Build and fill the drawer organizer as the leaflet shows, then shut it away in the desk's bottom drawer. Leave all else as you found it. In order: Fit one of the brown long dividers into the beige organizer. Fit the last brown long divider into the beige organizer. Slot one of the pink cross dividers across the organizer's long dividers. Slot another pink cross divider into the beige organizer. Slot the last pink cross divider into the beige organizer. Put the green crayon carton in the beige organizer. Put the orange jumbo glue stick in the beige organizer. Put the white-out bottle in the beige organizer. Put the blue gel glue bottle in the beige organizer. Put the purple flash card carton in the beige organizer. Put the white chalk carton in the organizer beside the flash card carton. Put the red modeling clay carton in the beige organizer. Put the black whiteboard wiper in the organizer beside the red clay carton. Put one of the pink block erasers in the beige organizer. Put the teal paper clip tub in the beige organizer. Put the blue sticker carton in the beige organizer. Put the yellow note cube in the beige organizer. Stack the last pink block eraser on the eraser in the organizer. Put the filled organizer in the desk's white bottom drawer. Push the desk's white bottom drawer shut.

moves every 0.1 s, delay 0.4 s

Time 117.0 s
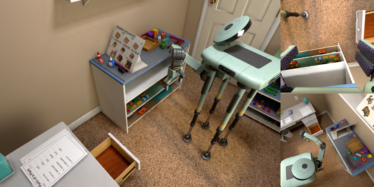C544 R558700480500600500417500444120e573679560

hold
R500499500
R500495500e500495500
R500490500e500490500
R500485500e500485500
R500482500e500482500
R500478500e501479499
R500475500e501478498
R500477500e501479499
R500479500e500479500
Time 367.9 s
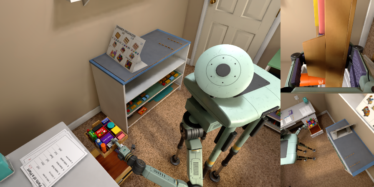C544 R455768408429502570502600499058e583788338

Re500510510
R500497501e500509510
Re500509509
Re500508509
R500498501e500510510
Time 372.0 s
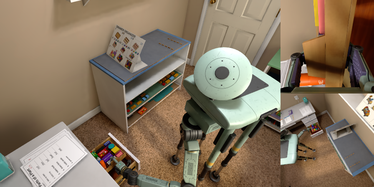C544 R447832405436541565530591472058e574793343

R497515502500500500500e494508509
R497515503e495510511
R497514503501500502500e497510511
R498509503e499509510
R498504502e500507508
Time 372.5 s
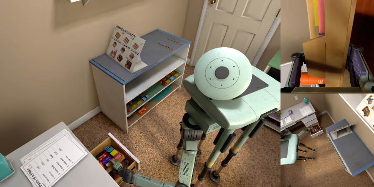C544 R444843407440551561537586464058e565791342

R499504502e500507508
R498504502e500508508
R498504503e500508509
R498503504e498507508
R498502504e496503505
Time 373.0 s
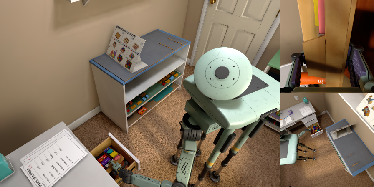C544 R443850408440552561537585464058e563793345

R497501504e494502503
R496500505e493501502
R496500505e492501502
Re493501503
Re493501503
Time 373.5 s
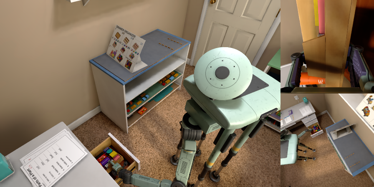C544 R442851409439550562535587465058e563796348

Re493501503
Re493501503
Re493501503
Re493501503
R496503507499500498510e494501503
R498501505499500499505e497502503
R499499503e500503503
R498495500501499501500e501501501
R496493501500499501505e498498499
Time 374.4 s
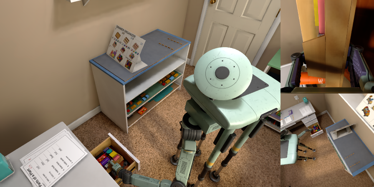C544 R441851409439550561536586465058e562796348

R496494502499499500500
R498495502498500498516
R500497500496500496500
R501498499495500495511
R501498499495500495500
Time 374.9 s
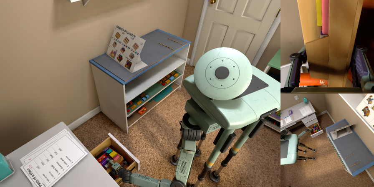C544 R440850410438550561536587465077e562796348

R501499498495500495513
R502502497495500495500
R503504496496500495500
R504505496496500495500
R504506496495500495500
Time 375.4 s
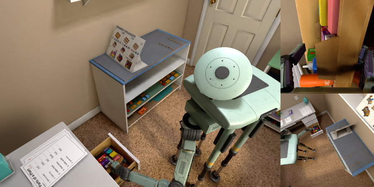C544 R440849410442557557541582460097e558792345

R504508496495500495500
R503509497496500496500
R501511498
R500512500499500498500
R500513501
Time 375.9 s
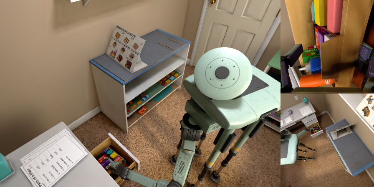C544 R442852409446566552547575453104e555789343

R499513502499500499500
R498514501497500497500
R497514502495500495500
R497512502494500494500
R497509502495499495500
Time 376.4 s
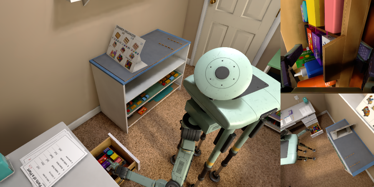C544 R442860408449569550549572451104e553790345

R498505501496500497500
R499503500497500498500
R501501499497500497500
R502501497497500497500
R504501496
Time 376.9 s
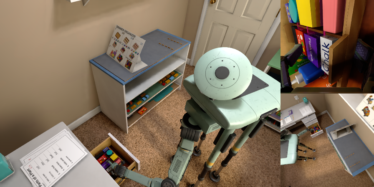C544 R441867409454576545555564447104e547790347

R504500496499500499500
R504499496499500499500
R503498497499500499500
R502499498499500499500
hold
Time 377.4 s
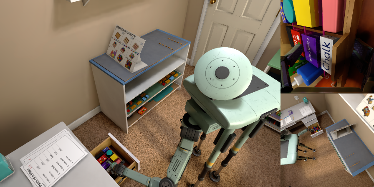C544 R442867408457580542557560444104e546789347

hold
hold
hold
hold
R500501500
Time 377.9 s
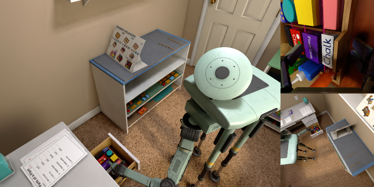C544 R443867407458581541558559443104e546788346

hold
R501501500
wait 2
R500495500
R500488499e503499497
R501478498
R502469499500500499460
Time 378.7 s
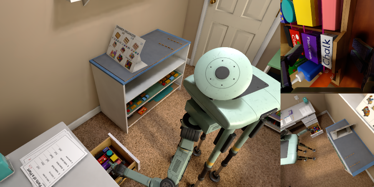C544 R443867407458581541558559443104e546788346

R503459500499502499460
R504455502498504498460
R506454504496506496460e488477486
R508457507494508494460e482474489
R513466512491513492460e473470493
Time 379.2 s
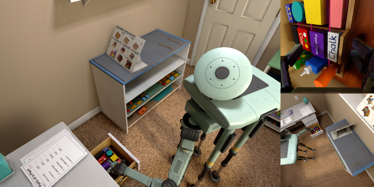C544 R443856407458581541558558443103e547784341

R518476515487517490460e465467498
R523488519483521488460e458467507
R526495521479524488460e452467516
R527501522477526490460e451471524
R528503523475527491460e451474532
